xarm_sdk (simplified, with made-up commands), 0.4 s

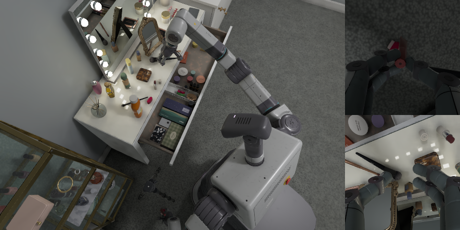R 830 -115 930, 28 1 -96, -7 100 -1, 30, tips 0 -24 146, 12 23 146, -12 23 147. L 249 448 167, 29 9 -95, 57 -81 10, 4, tips 0 11 144, 12 -11 146, -12 -8 146. Camera 346 321 1727, 26 -28 -92, -69 -72 2
right.set_servo_cartesian([830.1, -114.6, 930.0, -179.7, 16.1, -175.8])
right.set_gripper_position(201)
right.move_thumb(0.0, -24.0, 145.7)
right.move_index(11.5, 22.8, 146.3)
right.move_middle(-11.5, 22.9, 146.7)
left.set_servo_cartesian([248.6, 448.5, 167.4, 174.2, -16.7, 36.8])
left.set_gripper_position(24)
left.move_thumb(0.0, 11.3, 144.5)
left.move_index(11.5, -10.8, 146.1)
left.move_middle(-11.5, -8.2, 146.2)

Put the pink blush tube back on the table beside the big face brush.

right.set_servo_cartesian([830.1, -114.6, 930.0, -179.8, 16.1, -175.9])
right.set_gripper_position(202)
right.move_thumb(0.0, -24.1, 145.7)
right.move_index(11.5, 22.7, 146.3)
right.move_middle(-11.5, 22.6, 146.7)
left.set_servo_cartesian([264.8, 467.6, 255.4, 169.6, -18.3, 33.6])
left.set_gripper_position(0)
left.move_thumb(0.0, -6.8, 135.4)
left.move_index(11.5, 7.3, 138.0)
left.move_middle(-11.5, 5.4, 139.8)
